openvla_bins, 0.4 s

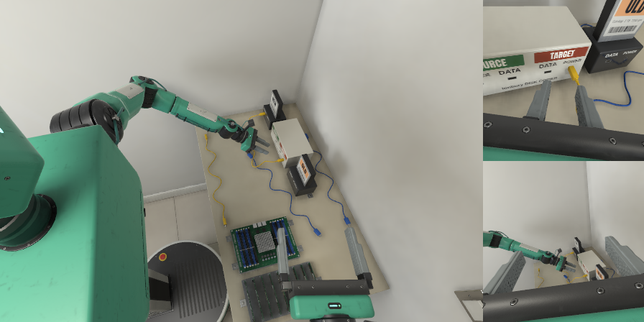R 130 131 417, -1 -81 58, 100 -1 0, 110. L 117 -59 1127, 85 40 34, -19 84 -51, 34. Base. Camera 1019, 0 -52 -85

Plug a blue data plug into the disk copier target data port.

128 128 128 128 128 128 255 144 194 87 129 145 156 78 128 128 128
